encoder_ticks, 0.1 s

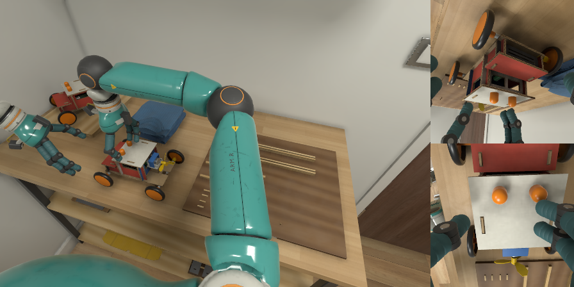R joints 133 33 -77 83 -76 93 -87, 493 60 145, 3 -1 -100, 97 -24 3, 62, tips 0 -40 145, 12 39 147, -12 39 147. L joints 112 98 -74 118 -57 58 56, 476 196 139, 14 -55 -82, 97 25 0, 120, tips 0 69 145, 12 -68 147, -12 -68 146. Torso joints 356. Base. Camera 40 -194 621, 71 -1 -71, 2 -100 3
3564,2425,1168,2990,1187,3110,1058,62,0,-40,145,12,39,147,-12,39,147,3324,3161,1202,3396,1400,2710,2686,120,0,69,145,12,-68,147,-12,-68,146,356,0,0,2048

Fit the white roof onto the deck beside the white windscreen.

3571,2460,1158,3079,1186,3091,1110,62,0,-40,145,12,39,147,-12,39,147,3325,3161,1203,3395,1400,2711,2686,119,0,69,145,12,-68,146,-12,-68,146,356,0,0,2048
